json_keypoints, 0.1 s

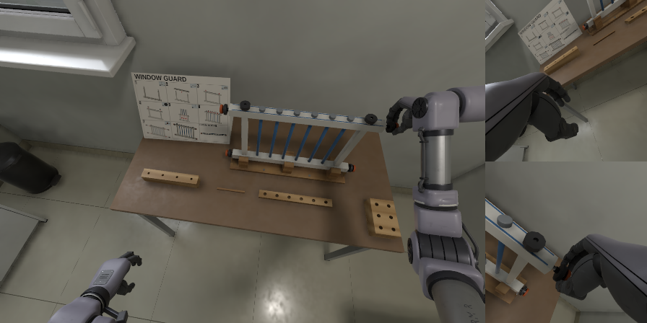R 600 -522 335, -1 -4 -100, 98 -20 0, 25, tips 15 25 124, 22 67 125, 5 64 125, -12 43 56, -28 40 51. L 292 318 120, 0 -2 -100, -100 10 -1, 44, tips 15 -17 124, 23 -76 125, 5 -76 125, -11 -40 66, -27 -38 59. Base. Head -6 60. Camera 226 -7 854, 50 -6 -87, -11 -99 0
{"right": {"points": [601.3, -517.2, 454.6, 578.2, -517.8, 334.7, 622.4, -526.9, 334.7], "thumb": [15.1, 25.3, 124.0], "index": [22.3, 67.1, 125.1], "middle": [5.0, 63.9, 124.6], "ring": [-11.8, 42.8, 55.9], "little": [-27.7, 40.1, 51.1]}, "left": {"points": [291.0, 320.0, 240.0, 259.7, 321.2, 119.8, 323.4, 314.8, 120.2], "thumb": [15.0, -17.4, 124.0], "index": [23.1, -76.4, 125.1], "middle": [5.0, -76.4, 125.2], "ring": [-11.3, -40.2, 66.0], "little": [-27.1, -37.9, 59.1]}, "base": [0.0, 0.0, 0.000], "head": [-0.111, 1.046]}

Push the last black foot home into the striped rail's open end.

{"right": {"points": [603.8, -508.4, 454.4, 587.7, -510.5, 334.5, 617.7, -516.5, 334.5], "thumb": [18.3, 52.3, 115.1], "index": [21.3, 50.8, 119.9], "middle": [5.0, 55.2, 121.3], "ring": [-11.7, 42.9, 55.9], "little": [-27.5, 40.2, 51.1]}, "left": {"points": [291.0, 320.2, 240.1, 259.7, 321.3, 119.9, 323.4, 315.0, 120.3], "thumb": [15.1, -17.4, 124.0], "index": [23.5, -76.6, 125.1], "ring": [-11.4, -40.2, 66.1], "little": [-27.2, -37.9, 59.2]}, "base": [-0.2, 0.1, 0.000]}
